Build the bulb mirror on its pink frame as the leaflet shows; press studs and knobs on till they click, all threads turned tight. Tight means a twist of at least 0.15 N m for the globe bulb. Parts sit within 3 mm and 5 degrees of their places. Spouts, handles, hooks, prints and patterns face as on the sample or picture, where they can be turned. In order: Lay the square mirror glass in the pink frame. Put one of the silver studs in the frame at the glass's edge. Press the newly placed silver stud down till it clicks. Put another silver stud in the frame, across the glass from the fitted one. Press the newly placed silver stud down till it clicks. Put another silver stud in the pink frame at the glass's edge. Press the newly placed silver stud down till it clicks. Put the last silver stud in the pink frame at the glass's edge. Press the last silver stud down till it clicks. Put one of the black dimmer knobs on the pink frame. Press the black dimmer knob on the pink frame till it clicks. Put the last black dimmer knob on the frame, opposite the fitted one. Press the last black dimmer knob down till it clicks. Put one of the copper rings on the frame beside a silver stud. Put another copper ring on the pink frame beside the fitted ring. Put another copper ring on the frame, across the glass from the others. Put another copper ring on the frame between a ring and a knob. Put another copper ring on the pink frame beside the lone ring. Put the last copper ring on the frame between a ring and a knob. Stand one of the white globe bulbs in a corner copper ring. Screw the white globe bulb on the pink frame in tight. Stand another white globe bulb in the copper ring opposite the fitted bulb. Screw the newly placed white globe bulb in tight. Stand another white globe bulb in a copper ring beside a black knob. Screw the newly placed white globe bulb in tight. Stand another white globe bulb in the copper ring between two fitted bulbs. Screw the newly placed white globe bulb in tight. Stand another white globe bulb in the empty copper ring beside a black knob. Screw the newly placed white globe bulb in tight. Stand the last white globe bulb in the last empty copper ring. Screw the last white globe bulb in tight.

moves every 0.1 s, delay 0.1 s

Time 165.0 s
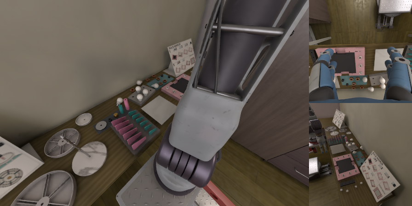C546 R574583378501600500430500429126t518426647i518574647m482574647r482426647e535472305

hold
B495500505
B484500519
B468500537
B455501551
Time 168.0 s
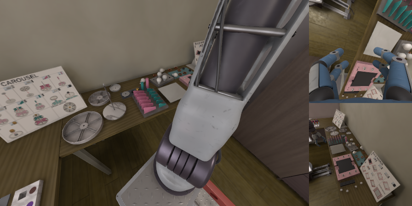C546 R569598379488597522434476571066t518454647i518537647m482537647r482463647e539474305

R496512502500536512500t500509500i500488500m500488500r500512500
R496512501500536513500t500510500i500488500m500488500r500512500
R496511502499536514500t500510500i500494500m500494500r500506500
R496512502499535515500t500511500i500495500m500495500r500505500
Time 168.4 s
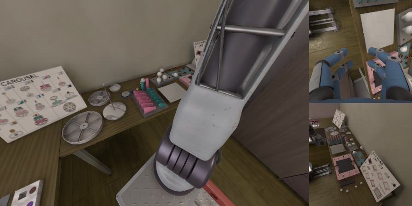C546 R567603380484594529487469594041t518466647i518523647m482523647r482477647e541475307

R496512502499535516500t500511500
R496512501498535516500t500504499i500493498m500493498r500508498
R496512502497534517500t500514495i500479492m500479492r500521492
R496512502497534518500t500503500i500501500m500501500r500499500
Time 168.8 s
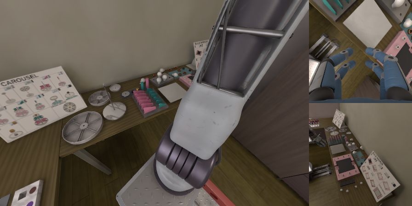C546 R565608381480591537544475586025t518477647i518518646m482518646r482482646e544477310

R496512502497534518500t500506498i500495498m500495498r500505498
R496512502497533518500t500497503i500511504m500511504r500489504
R496512501496532519500t500498501i500507502m500507502r500493502
R496511502496532520500
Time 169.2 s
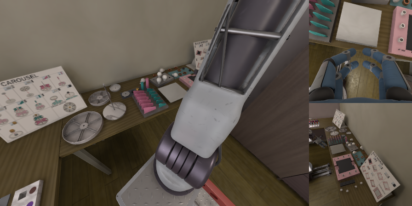C546 R563614382476587544585497553017t518482646i518515645m482515645r482485645e548479314

R496512502496532521500
R496512502495532522500
R496512502495531522500
R496512502495530522500
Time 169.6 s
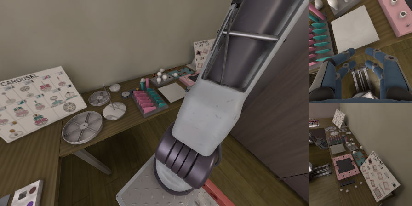C546 R561619383472582551596529506024t518480646i518520647m482520647r482480647e553483318

R496512501494530523500
R496512501494529524500
R496512502494528525500
R496513502493527525500
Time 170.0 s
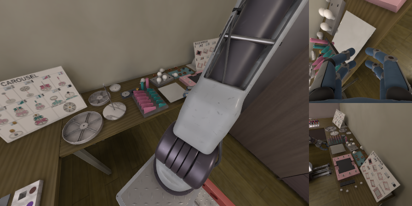C546 R559624384469576557573558463024t518480646i518520647m482520647r482480647e559488323

R495515505493525522500
R494517508495520519500
R492517511497511511500
R493515512499504503500
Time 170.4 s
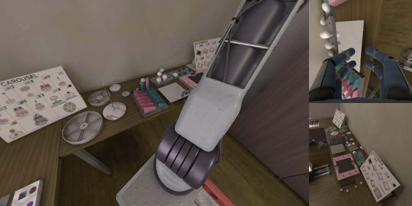C546 R556631386466571562535570438024t518480646i518520647m482520647r482480647e563495331

R495508508
hold
hold
hold
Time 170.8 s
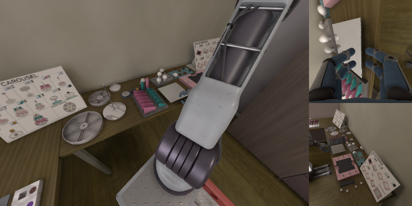C546 R555634389467571562534570438024t518480646i518520647m482520647r482480647e563496333

hold
hold
hold
R501500501
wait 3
R497504503
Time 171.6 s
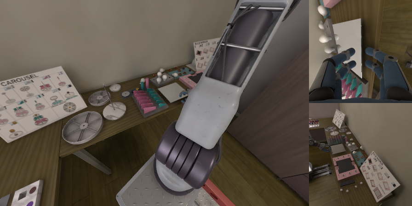C546 R555634389467571562534570438024t518480646i518520647m482520647r482480647e563496333

R494509506499500501500
R493510508
R493509509
R493506509
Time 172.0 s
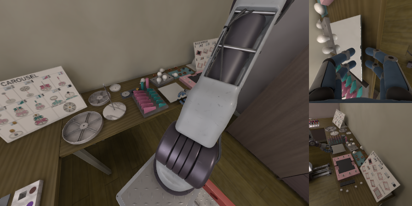C546 R552638392466571561533570437024t518480646i518520647m482520647r482480647e563500338

R494503510
R495501509
R496500507
R498497503503500502500
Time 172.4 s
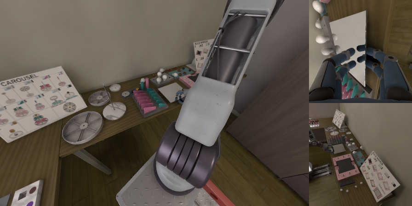C546 R550638396466571561533570437024t518480646i518520647m482520647r482480647e560501340

R500494500506500504500
R501493498510500506500
R501493498513499507500
R501493498515500508500
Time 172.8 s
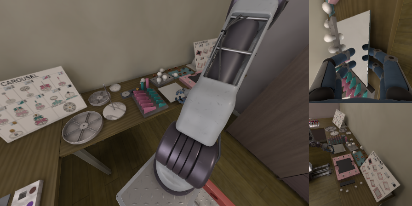C546 R550635396460559570528581448025t518480646i518521647m482521647r482480647e566504341

R501493498515500508500
R501494499514500508500i500498499m500498499
R501494499514500508500
R501495499512500506500
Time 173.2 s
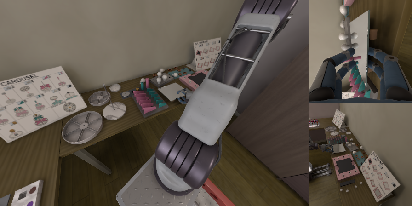C546 R550632396454535582516594468025t518480646i518521647m482521647r482480647e575513342

R501497499509500505500
R501498499505500503500
Ri500498500m500498500
R500499500
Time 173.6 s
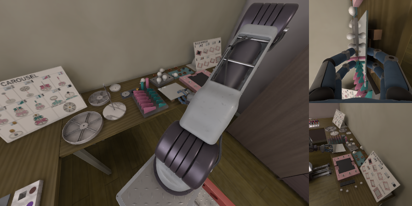C546 R550631396453528584513596474025t518480646i518521647m482521647r482480647e579518343

hold
R500500500t500501500i500499500m500499500r500502500
R500500500501500501500t500505500r500505500
R500501500503500501500
R500501500503500501500t500505500i500500499m500500499r500505500
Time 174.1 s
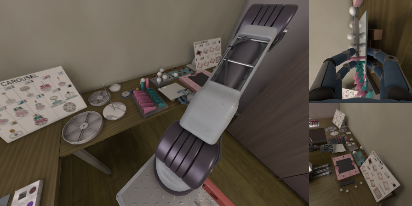C546 R550631396453526584512596476021t518484646i518521647m482521647r482484647e580519344

R500500500502500502500t500505500r500505500
R500500500502500501500t500505500i500499500r500505500
R500500500502500501500t500505500i500499500r500505500
Rt500505500i500499500m500500501r500505500
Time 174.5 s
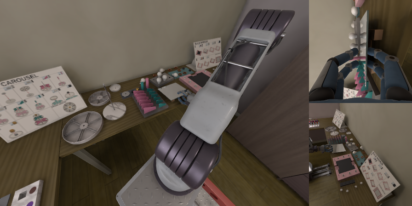C546 R550631396453523585510597479016t518490646i518522647m482522646r482489647e581521344

R500500500501500501500t500505500m500500501r500505500
Rt500505500m500499500r500505500
Rt500503498i500492497m500492497r500506497
Rt500513492i500474489m500475489r500521487
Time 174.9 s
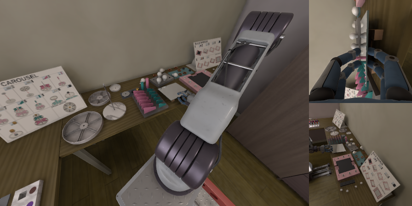C546 R550631396452522585509598480010t518495646i518522647m482522647r482495646e582522345

Rt500524483i500458477m500459477r500535473
R500497501t500529477i500455467m500455467r500539464
R499493502501500500500t500527479i500457469m500458469
R498488502502500500500i500458470m500459471
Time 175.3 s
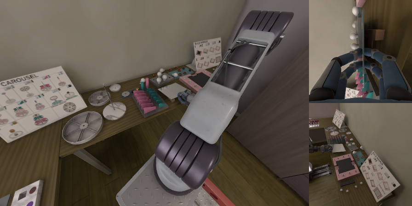C546 R549629397452521585509598481000t518500642i518513643m482513643r482500642e581521345

R498483503502500501500t500526480r500538466
R499478502502500501500
R500475501502500501500
R500473500502500501500
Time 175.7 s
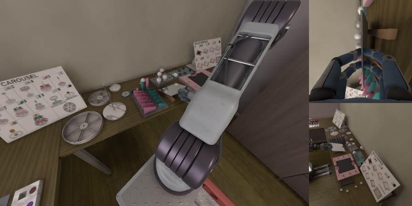C546 R549619397452519586508598483000t518499643i518512643m482512643r482499643e577514341

R500473500t500527479i500459471r500539464
R500473500
R500473500
R500473500
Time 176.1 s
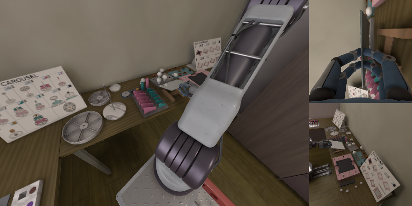C546 R549609397452519586508598483000t518499643i518512643m482512643r482499643e571503335

R500473500
R500473500
R500474500
R501477500502500501500
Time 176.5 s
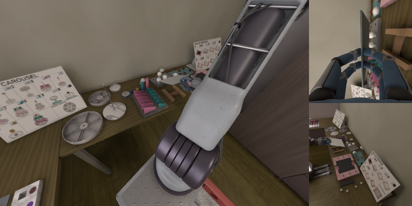C546 R549598398453519586508598483000t518499643i518512643m482512643r482499643e565493327

R501482500
R500490500
hold
R500499500
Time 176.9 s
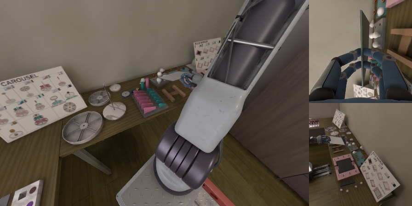C546 R549593398452518586508598484000t518499643i518512643m482512643r482499643e563490324

hold
B501499499
B504498492
B510497479
Rm500460472r500540463 B518495464
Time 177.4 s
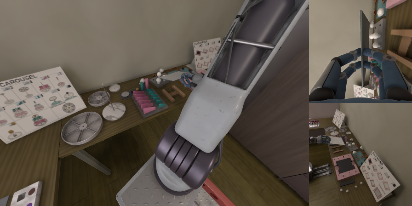C546 R551593399454518587507598484000t518499643i518512643m482512643r482499643e564490326

B525493451
B531492441
B535493434
B537495429
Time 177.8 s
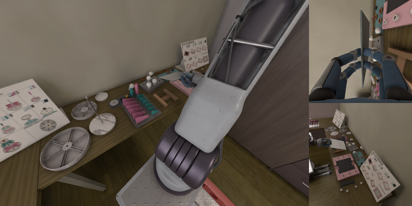C546 R557591400457518588507598483000t518499643i518512643m482512643r482499643e568488328

B538496428
B537498431
B533501437
B528502445
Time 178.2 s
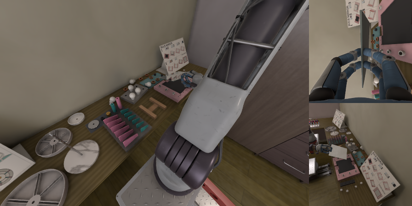C546 R556589406456518588507598483000t518499643i518512643m482512643r482499643e567486333

B522502456
B515502470
B508501485
hold
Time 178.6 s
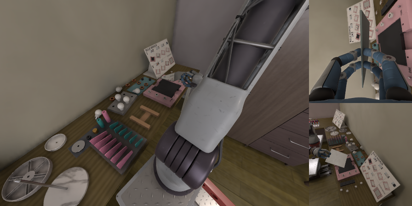C546 R551592401453518587508598484000t518499643i518512643m482512643r482499643e563489327

hold
hold
hold
R500500500
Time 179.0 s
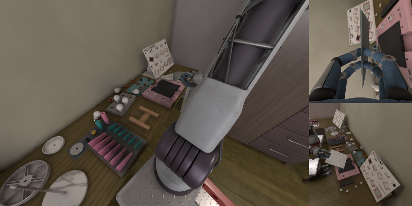C545 R549590399452518586508598484000t518499643i518512643m482512643r482499643e563487326

R499503503500497500500
R497507507499494500500m500460473r500540462
R495511513499491499500
R493516516499489499500
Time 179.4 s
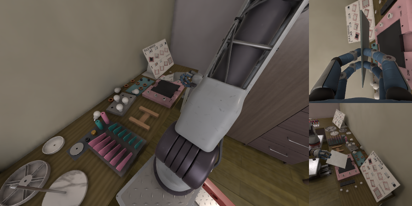C545 R548593402445520581510598483000t518499643i518512643m482513643r482499643e564490329

R492519519499486499500
R491521521499484500500
R491521522500484501500
R491520521502485502500
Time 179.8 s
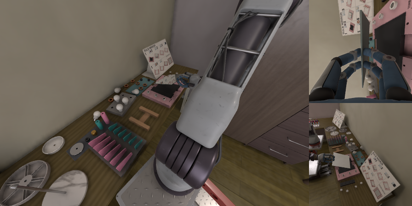C545 R543602410428522566515598484000t518499643i518512643m482513643r482499643e568500340

R492517518502487502500
R494515514502490502500
R496512509502494502500
R497510506501496502500
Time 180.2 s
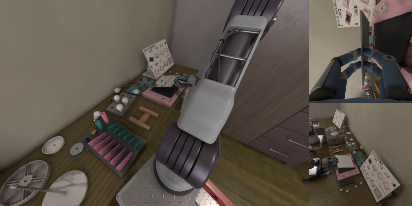C545 R541609416418519554515598488000t518499643i518512643m482513643r482499643e570511349

R499506502
hold
hold
R500499500
hold
